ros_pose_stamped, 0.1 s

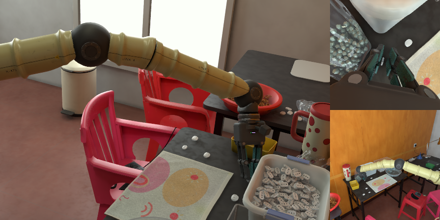R 991 -534 37, -10 -49 -87, -98 20 0, 19. Camera 319 -1402 764, 36 82 -45, 93 -37 7
pose: {position: {x: 0.9912, y: -0.5335, z: 0.0374}, orientation: {x: 0.612, y: -0.747, z: 0.164, w: 0.200}}
gripper: {position: 0.0186}

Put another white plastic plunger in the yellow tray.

pose: {position: {x: 0.9915, y: -0.5339, z: 0.0337}, orientation: {x: 0.612, y: -0.747, z: 0.164, w: 0.199}}
